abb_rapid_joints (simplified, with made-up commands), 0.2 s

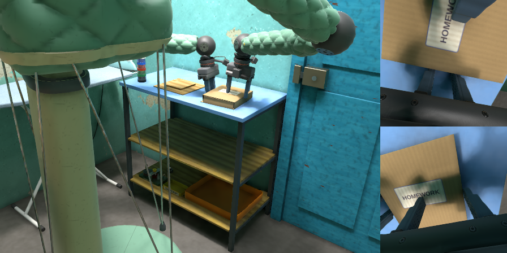R joints 63 11 -98 90 -115 74 -124, 633 183 730, -4 8 -100, 45 -89 -9, 73. L joints 9 49 -36 114 47 -80 158, 576 297 704, 8 -15 -98, -89 -45 0, 30. Torso joints 761. Base. Camera -290 -973 1215, 47 78 -40, 86 -51 2
T_ROB_R: MoveAbsJ [63.0,11.4,-97.7,90.1,-114.8,73.6,-123.9], v10, fine, tool0;
T_ROB_R: g_MoveTo 72.7;
T_ROB_L: MoveAbsJ [9.1,48.7,-35.7,113.8,47.3,-79.5,157.5], v10, fine, tool0;
T_ROB_L: g_MoveTo 29.8;
Set_torso [761.2];
Set_base [0.0,0.0,0.0];

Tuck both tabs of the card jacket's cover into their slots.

T_ROB_R: MoveAbsJ [62.6,10.8,-98.4,89.2,-115.6,73.8,-123.2], v30, fine, tool0;
T_ROB_R: g_MoveTo 71.1;
T_ROB_L: MoveAbsJ [9.1,48.8,-35.4,114.1,47.8,-79.1,157.3], v20, fine, tool0;
Set_torso [760.4];
Set_base [0.0,0.1,0.0];
